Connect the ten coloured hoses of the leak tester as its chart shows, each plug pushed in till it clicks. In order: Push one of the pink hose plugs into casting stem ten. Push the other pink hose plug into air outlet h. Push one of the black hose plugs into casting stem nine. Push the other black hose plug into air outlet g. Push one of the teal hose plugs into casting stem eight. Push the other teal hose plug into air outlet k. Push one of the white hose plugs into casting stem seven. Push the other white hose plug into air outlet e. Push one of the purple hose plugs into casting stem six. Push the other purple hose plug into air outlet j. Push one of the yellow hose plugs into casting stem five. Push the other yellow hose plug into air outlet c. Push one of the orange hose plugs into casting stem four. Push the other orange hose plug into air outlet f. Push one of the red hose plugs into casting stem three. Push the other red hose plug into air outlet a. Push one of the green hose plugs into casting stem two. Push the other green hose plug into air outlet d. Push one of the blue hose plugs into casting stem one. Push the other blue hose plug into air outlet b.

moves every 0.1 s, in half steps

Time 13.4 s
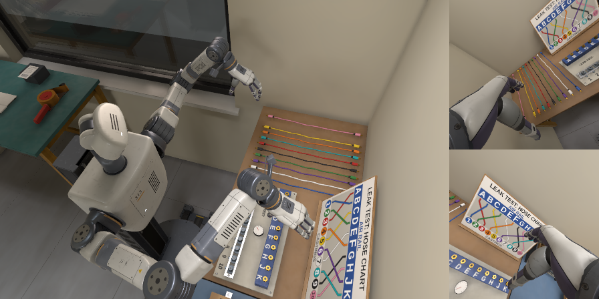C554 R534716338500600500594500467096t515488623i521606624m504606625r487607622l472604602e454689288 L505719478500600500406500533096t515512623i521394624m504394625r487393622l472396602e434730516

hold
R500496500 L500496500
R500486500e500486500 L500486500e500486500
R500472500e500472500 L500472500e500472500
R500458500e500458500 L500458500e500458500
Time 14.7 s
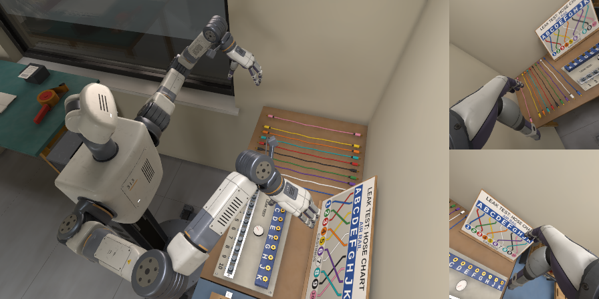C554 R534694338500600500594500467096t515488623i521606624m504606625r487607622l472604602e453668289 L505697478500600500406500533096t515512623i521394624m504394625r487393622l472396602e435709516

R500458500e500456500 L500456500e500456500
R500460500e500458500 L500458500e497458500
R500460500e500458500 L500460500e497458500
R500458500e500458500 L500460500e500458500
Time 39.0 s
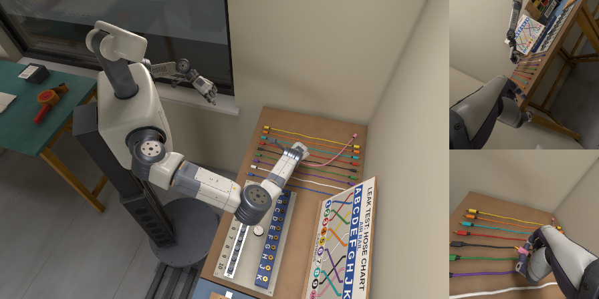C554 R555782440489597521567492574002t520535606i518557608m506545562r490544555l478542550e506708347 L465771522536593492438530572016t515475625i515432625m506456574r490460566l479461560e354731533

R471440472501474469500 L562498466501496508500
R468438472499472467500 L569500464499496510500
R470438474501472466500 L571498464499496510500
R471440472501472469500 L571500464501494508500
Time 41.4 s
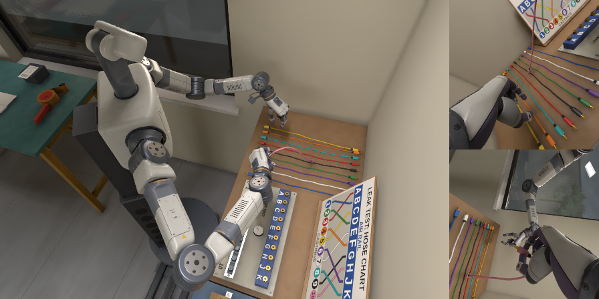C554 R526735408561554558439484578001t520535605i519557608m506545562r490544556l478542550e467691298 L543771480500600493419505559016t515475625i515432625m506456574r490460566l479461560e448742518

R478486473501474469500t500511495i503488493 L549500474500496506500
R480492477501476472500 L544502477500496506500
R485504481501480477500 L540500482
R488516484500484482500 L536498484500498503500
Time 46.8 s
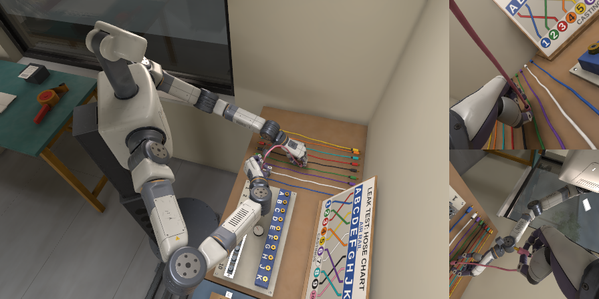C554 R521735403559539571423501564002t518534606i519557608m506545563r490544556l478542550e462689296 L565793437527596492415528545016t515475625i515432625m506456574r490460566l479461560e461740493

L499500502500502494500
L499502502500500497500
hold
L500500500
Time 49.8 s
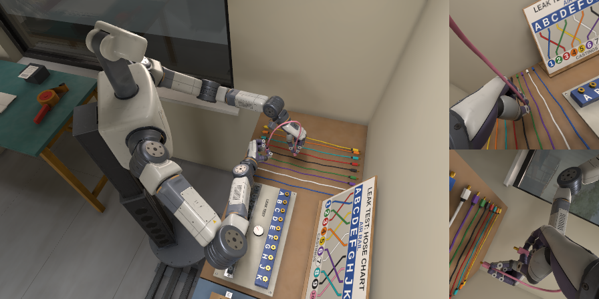C554 R529755434587529541457501590001t519535605i519557607m506545563r490544556l478542550e488708317 L557768438497595470406508533000t514461625i516445627m506456566r490458558l479459553e465733502

R510534549503520497500e538536563 L488486505487496521500
R508522534503514497500t503524484i506477482 L492490503491498513500
Rt502522486i505479484 L497496500496498507500
R500502503t502518490i504482488m500500499r499500499l500501500
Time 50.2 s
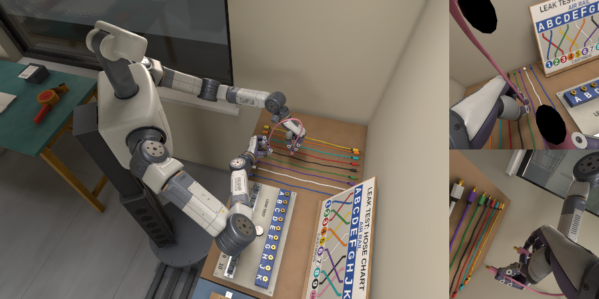C554 R531760441591527532467500594001t518535605i519557607m506545563r490544556l478542550e493714327 L555766439488592464405500530000t514461625i516445627m506456566r490458558l479459553e465732502

R498500499t501514493i503485491m500500498r499501498l500501499
Rt501510495i502488493r500500499
Rm500500499
Rm500500501l500499501
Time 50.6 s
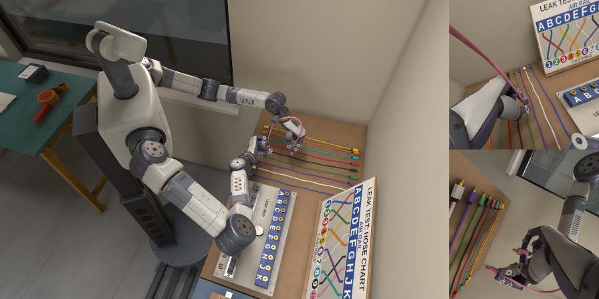C554 R531760441591527532467500594001t517535606i524556607m506545561r490544555l478543550e493714326 L555766438488592464405500530000t514461625i516445627m506456566r490458558l479459553e466732502

hold
R500498500
Rt504511495i495488492r500500501
hold
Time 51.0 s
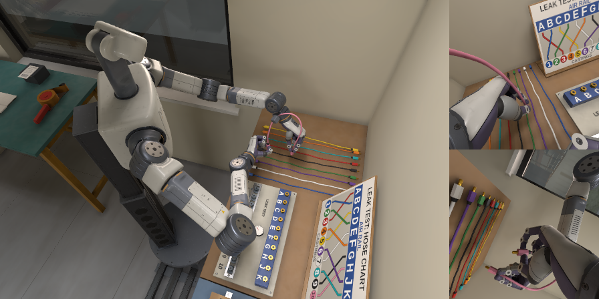C554 R531760441591527532467500594001t516535606i525556607m506545562r490543555l477542550e493714327 L555766438488593464405500530000t514461625i516445627m506456566r490458558l479459553e466732502

hold
Rt505511494l501500500
B500500497
B500500489
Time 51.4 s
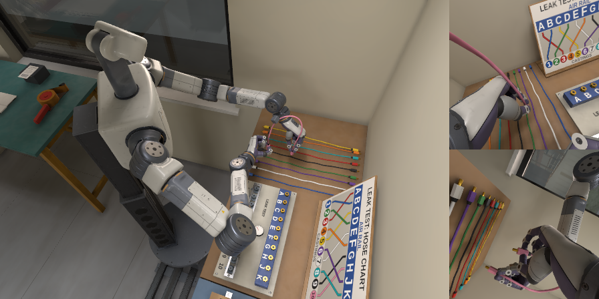C554 R531760441591527532467500594002t519534606i522557607m506545562r490543556l478542551e493714326 L555766438488592464405500530000t514461625i516445627m506456566r490458558l479459553e466732502

R500500500 B500500477
B500500465
B500500453
B500500443
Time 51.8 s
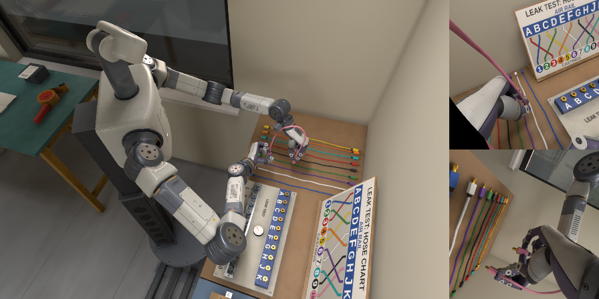C554 R532760429593527523476500597002t520534606i522557607m506545562r490543556l478542551e483714318 L556766424485592465408500539000t514461625i516445627m506456566r490458558l479459553e473732495

B500500434
B500500427
B500500422
B500500419
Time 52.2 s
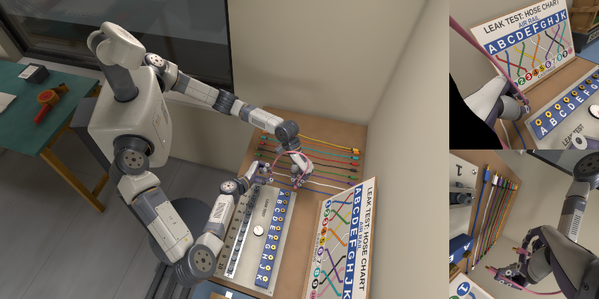C554 R530760401596527504496500600002t520534606i522557607m506545562r490543556l478542551e460714303 L552766392478592469418500557000t514461625i516445627m506456566r490458558l479459553e486732479

B500500418
B500500420
L499498502 B500500424
B500500428
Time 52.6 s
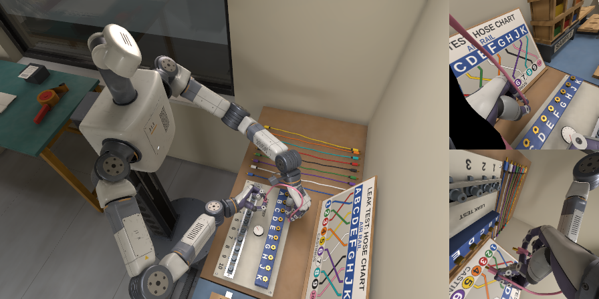C554 R522760371594527482519500598002t520534606i522557607m506545562r490543556l478542551e431714292 L541766357471593475433499574000t514461625i516445627m506456566r490458558l479459553e496732457

B500500436
Rt503512495i499487492 L500500500498500499500 B500500445
R502500501 B500500454
B500500466
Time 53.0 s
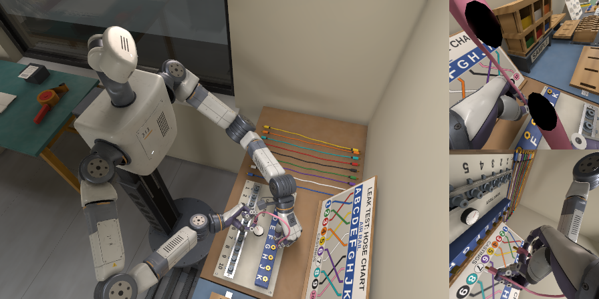C554 R511760352590527467535500594002t521534606i519557607m506545562r490543556l478542551e409714289 L528766334468593480446500584000t514461625i516445627m506456566r490458558l479459553e500732441

Ri502489493 B500500478
hold
hold
hold
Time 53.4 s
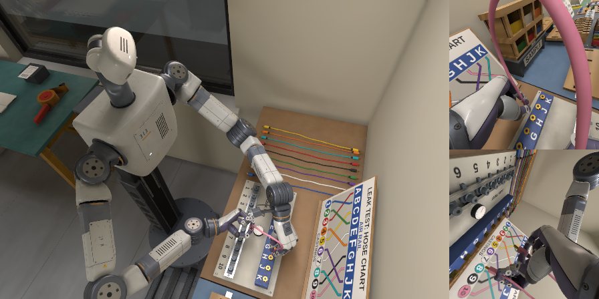C554 R508760348589527463538500592002t522534606i519556607m506545562r490543556l478542551e404714288 L524766329468593481450500586000t514461625i516445627m506456566r490458558l479459553e501732437

B500500499
R488508487500504500500 L499502502
R463524460500514500500 L496506507
R441540437500524500500 L495512512501498498500
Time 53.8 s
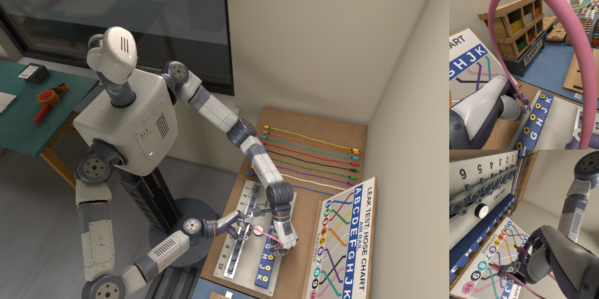C554 R506762344587527460542500591002t522534606i519556607m506545562r490543556l478542551e400714288 L524766330467593481450500586000t514461625i516445627m506456566r490458558l479459553e501733438

R429546427500530500500 L495518509
R432546426500530500500 L497522503
R436544430500528500500 L499524502
R447542440500522500500t499513493i502489494 L500522500
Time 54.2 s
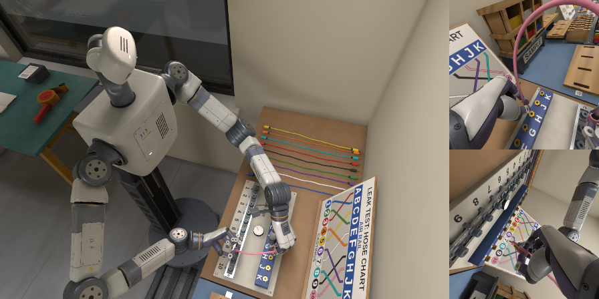C554 R492771330578527444559500581002t522534606i519556607m506545562r490543556l478542551e388715288 L523770331468593481449500586000t514461625i516445627m506456566r490458558l479459553e500735439

R457544452499518502500 L500520500
R472548465499514502500 L500514500
R487550481 L499512502
R501546493 L499512502
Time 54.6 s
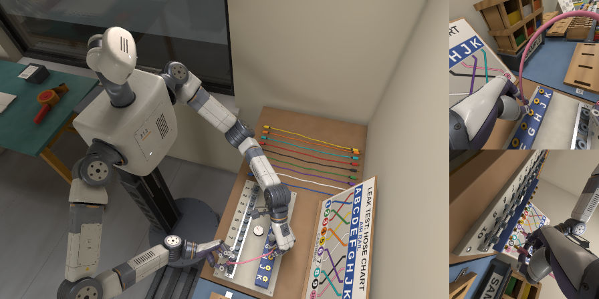C554 R486778322572528437566500575002t521534606i519557607m506545562r490543556l478542551e384718289 L523773331468593481449500586000t514461625i516445627m506456566r490458558l479459553e499736439

R506536500 L500512500
R503526500 L500508500
hold
hold
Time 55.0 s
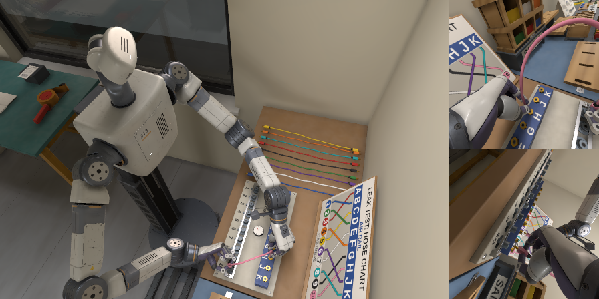C554 R486785322572528436566500575002t521534606i519557607m506545562r490543556l478542551e386721290 L523775331468593481449500586000t514461625i516445627m506456566r490458558l479459553e498736439

hold
R498506496 L497504497
R497514492 L494508495
R497514492 L492510493
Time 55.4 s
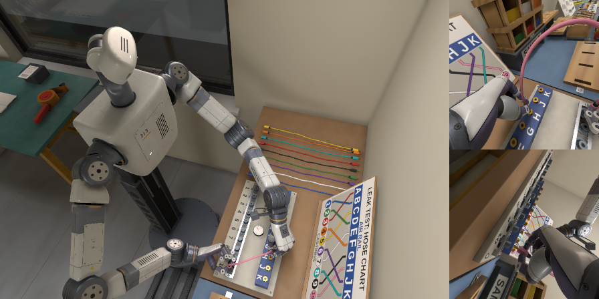C554 R486786321572528436566501575002t521534606i519557607m506545562r490543556l478542551e385721290 L523776331468593481449500586000t514461625i516445627m506456566r490458558l479459553e498737438

R498508496 L495506496499500502500
R501508498 L502510501496500507500
R500512500 L506514505494500510500
R502512504500500497500 L506512505
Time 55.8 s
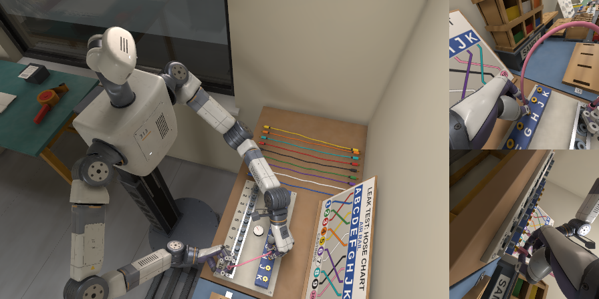C554 R486788320572527436566500575002t521534606i519557607m506545562r490543556l478542551e386722291 L522777330465591479449500586000t514461625i516445626m506456566r490458558l479459553e497737438

R503508508498500496500 L503506503497500503500
Rt500515491i503486491 Lt501490497i501511496
Rt501518489i503484489 Lt501489497i502512496m500499499
Rt502520487i504482487 Lt501487496i502513495m500499498r500499499l500500499
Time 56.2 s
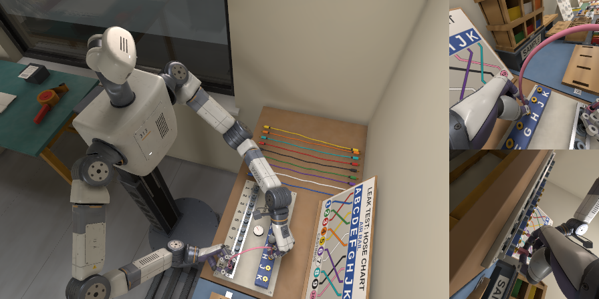C554 R486789321573526436566500575002t519535606i519557607m506545562r490543556l478542551e386723292 L522778331463590477449501586000t514461625i516446626m506456565r490458558l479459553e497738439

Rt503522486i505479485 L502504501t502486496i503514495r500499498
Rt504524484i505477482 Lt501491497i501509497m500500498
Rt504525483 Lt502490496i502510496l500499499
Lt502488495i502513495m500500499r500499499
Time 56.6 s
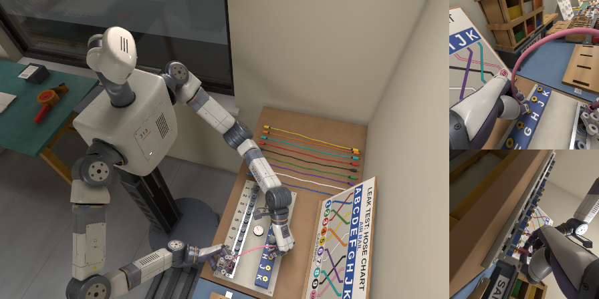C554 R486789321573526436566500575001t518535605i519557607m506545562r490543556l478542551e386723292 L523778331463590478449500586000t514458624i517448626m506455563r490458557l478459552e497738439

Lt502489496i502512495
Lt502488496i501512495
Lt502487496i502514495
R500508497 L497506497504500495500t502486495i502513495
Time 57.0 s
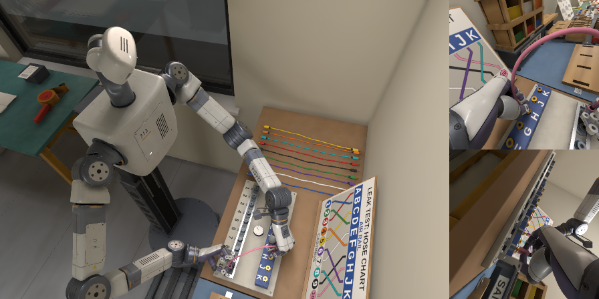C554 R486789321573526436566500575001t518535605i519557607m506545562r490543556l478542551e386723292 L523778331463590478449500586000t514458624i517449626m506455563r490457556l478458551e497738439

R498514496 L491514495509500487500i502514495
R497520492502500501500 L490520494510500485500
R495524490 L494522498
R495526490 L500522500t502487496i501513495
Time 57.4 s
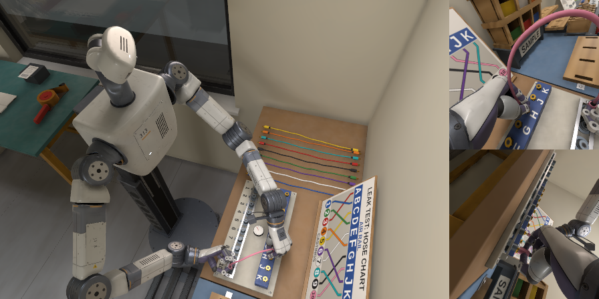C554 R486790321573525436566499575000t518536605i518557607m506545562r490543556l478542551e387724292 L521781331470594482449500586000t514458624i519450625m506455562r490457556l478458551e496738437

R494528489 L500522500t502486495i500514494
R492530488 L500520497500500500500t502487496i500512495
R492532488 L500520494t503484495i502514495
R495526485t504522486i506475481 L503518497
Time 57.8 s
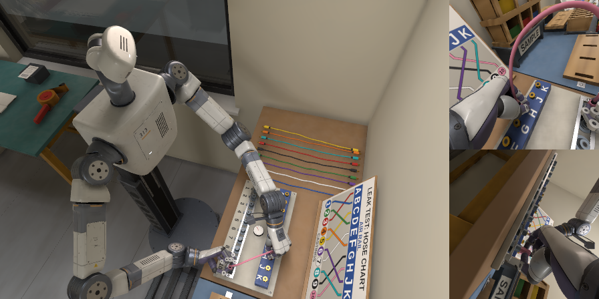C554 R486792320573525436566498575000t517537603i518559608m506545562r490543556l478542551e387724293 L521783331471594482449501586000t513458625i517449625m506455561r490457556l478458551e495739437

R493528483 L502516501
L505512504t503483494i503515494
R491526486 L507512501
R489526491 L507510498
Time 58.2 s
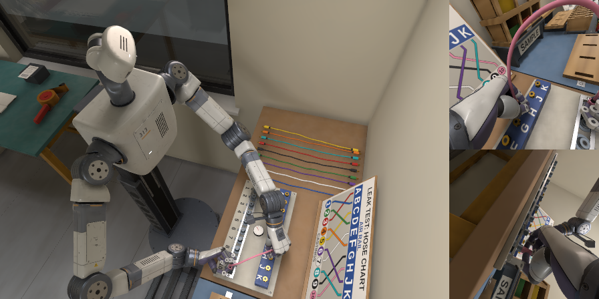C554 R486792320573526437566498575000t515539602i518560608m506545562r490543556l478542551e387725293 L521784331471594482449501586000t513459625i517451625m506455561r490457556l478458551e495739438

R492526493 L504506495
R494524495 L504502495
R497522492 L504496495
R500516494 L505492494
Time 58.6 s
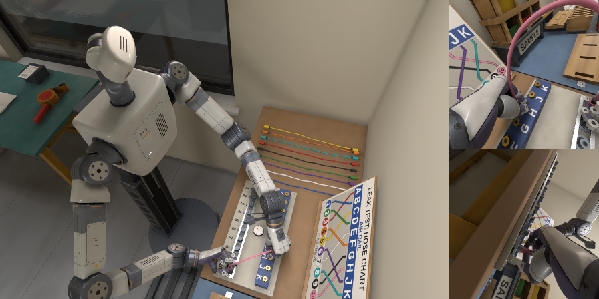C554 R486793320573526436566498575000t514539602i518560608m506545562r490543556l478542551e387725293 L521783331470594482449500586000t513459625i517451625m506455561r490457556l478458551e495739438

R498506499 L505488494
R499502502 L504492495
Re507496498 Lt503485495i502512495
Lt503489497i501508497
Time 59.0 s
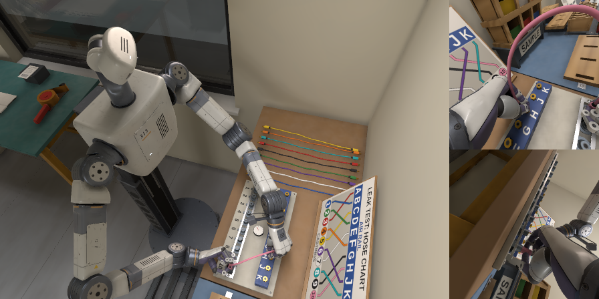C554 R486792320572526436566499575000t516539603i518560608m506545562r490543556l478542551e387724292 L521782330470594482449500586000t513459625i517451625m506455562r490457556l478458551e496738437

L500498500t503490498i501507498m500500502r500501501l501501501
Lm500500502r500501502
Lt503489497i502511496
Lt503490497i502509497
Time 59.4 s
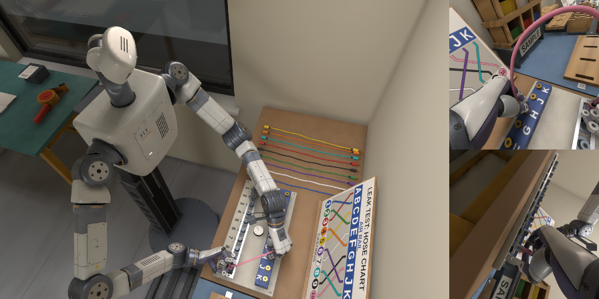C554 R486792320572526436566499575000t516539603i518560608m506545562r490543556l478542551e388724292 L521781330470594482449500586000t513459626i517450625m506455564r490458558l479459552e496738438

Lt503488497i502509497m500500501l500500501
Li501509497
Lm500501501
hold
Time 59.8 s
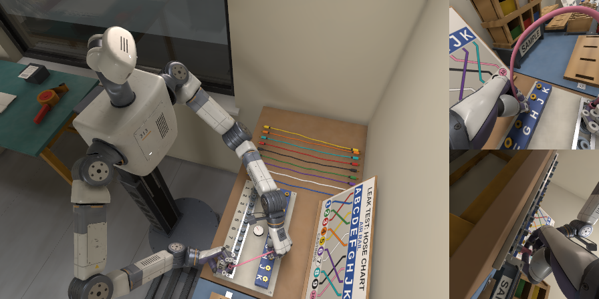C554 R486792320572526436566499575000t516539603i518560608m506545562r490543556l478542551e388724292 L521781330470594482449500586000t513459626i517449625m506455565r490458558l478459553e496738438

R500502500 Lm500500501
R500498500 Li502510496
R500496500501500498500
R500496500t504520487
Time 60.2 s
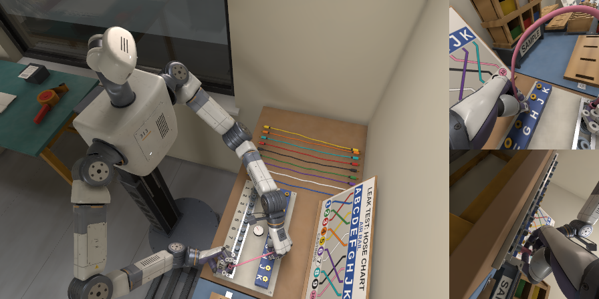C554 R486792320573526436566499575000t516538603i518560608m506545562r490543556l478542551e387724292 L522782330470594482449500586000t513458626i517449626m506456566r490458558l478459553e496738438

R500496500t503517490i505477484r499500499 Lt503488496i502512496
Rt503513493i504480488m500500498r499501498l500501499 Lt503486496i502513495m500500499r500500499l500500499
Rt502511495i503482490m500500499 Lt503486495i502515494m500500498
Rt503514493i504480488r500500499 Lt503485495i501517493r500499498l500500499
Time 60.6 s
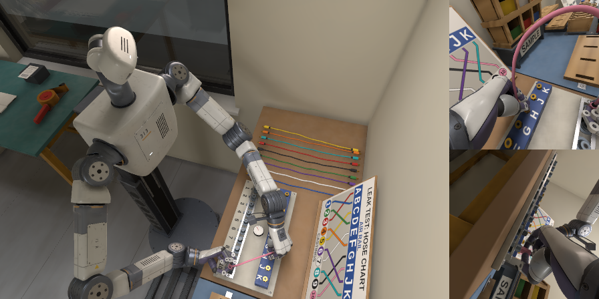C554 R486792320573526436566499575000t516538603i519559609m506545561r489544554l478542550e387724292 L522782330470594482449500586000t513457625i519449626m506455565r490458557l478459552e496738438

Rt503517491i504478485m500500501r500499501l500500501 Lt503483494i501517493m500500498l500499499
Rt504520487i505476481
Rt504522485i506474479m500500501l501499501 Lt504490496i497511495m501500500r500500501l501500500
Rt504522486 Lt506502500i498500499m500499503l501502503
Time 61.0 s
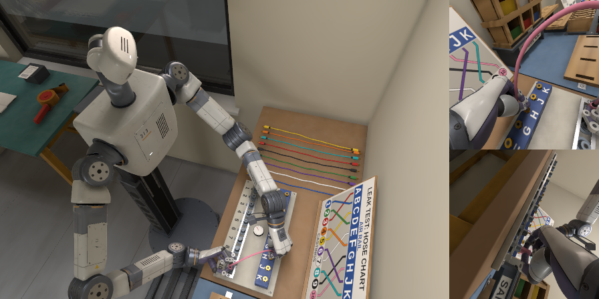C554 R486792320573526436566499575000t516537603i518559608m506546562r490543555l477542551e387724292 L522782330470594482449500586000t509453624i519453624m506455563r490457556l478458551e496738438

Lt506514501i497487501m500501506r500501505l501502506
Lt506517500i497482501m500502509r500502508l501502507
Lm500501508l500501505
Lt502507500m500501504r500501504
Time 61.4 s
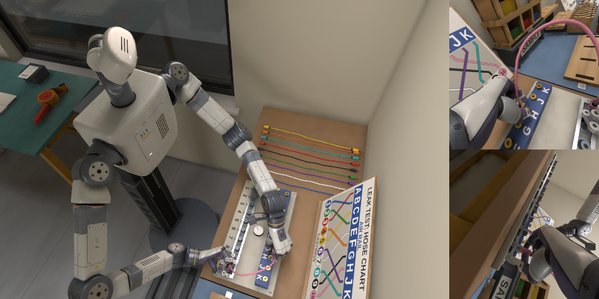C554 R486792320573526436566499575000t516538603i518559609m506546562r490543556l478542551e387724292 L522782330470594482449500586006t514469624i516438625m506457572r490459564l479461558e496738438

Lm500500502l500500501
Li499499500r500500501
hold
L502496501499500502500
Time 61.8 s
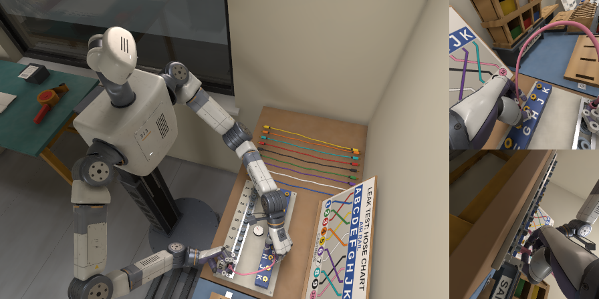C554 R486792320573526436566499575000t516538603i518559609m506546562r490543556l478542551e387724292 L522782330470594482449500586010t515471624i515435625m506457574r490459566l479461559e496738438

L505490504497500503500
L506488505497500503500
L506488505497500503500
hold
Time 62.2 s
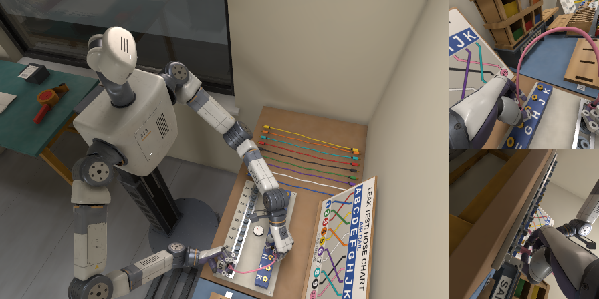C554 R486792320573526436566499575000t516538603i518559609m506546562r490543556l478542551e387724292 L523779331468593481449500586010t515471624i515435625m506457574r490459566l479461559e497738438

L503496500
hold
L500498500
hold
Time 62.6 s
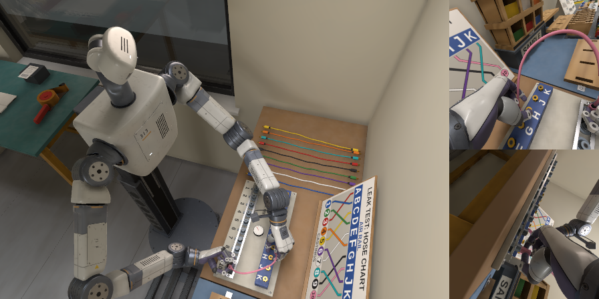C554 R486792320573526436566499575000t516538603i518559609m506546562r490543556l478542551e387724292 L523779331468593481449500586010t515471624i515435625m506457574r490459566l479461559e497738438

hold
Lt500495500i501504500
hold
Lt500495500i501505500
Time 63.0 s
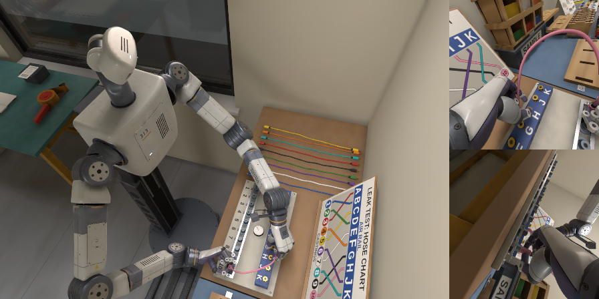C554 R486792320573526436566499575000t516538603i518559609m506546562r490543556l478542551e387724292 L523779331468593481449500586004t515467624i516438625m506457574r490459566l479461559e497738438

Lt500495500i500504500
Lt500496500i500504500
Lt500496500i500505500
Lt500495500i501505500
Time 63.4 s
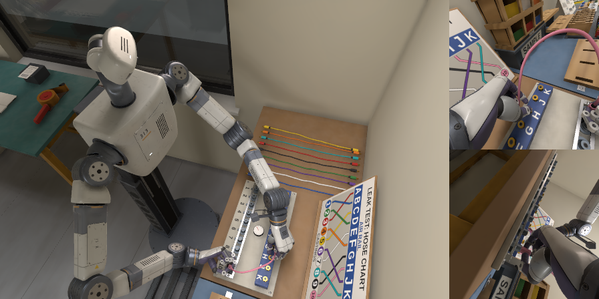C554 R486792320573526436566499575000t516538603i518559609m506546562r490543556l478542551e387724292 L523779331468593481449500586000t515462625i516443626m506457574r490459566l479461559e497738438

Li501505500
Lt500495500i501505500
Lt499494500i500505500
Lt500494500i501506499
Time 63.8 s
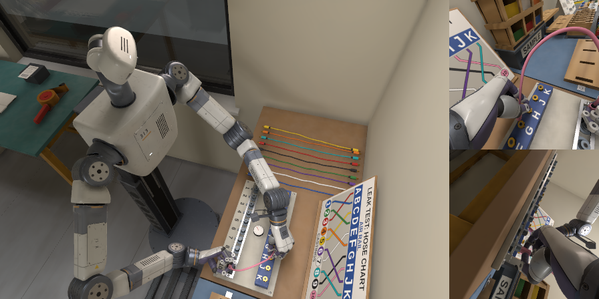C554 R486792320573526436566499575000t516538603i518559609m506546562r490543556l478542551e387724292 L523779331468593481449500586000t515459626i516447626m506457574r490459566l479461559e497738438

Li500505499
Lt501493497i501509497m500500499
Lt501487495i502514495m500500497r500500497l500500498
Lt502482493i503517493l501500497
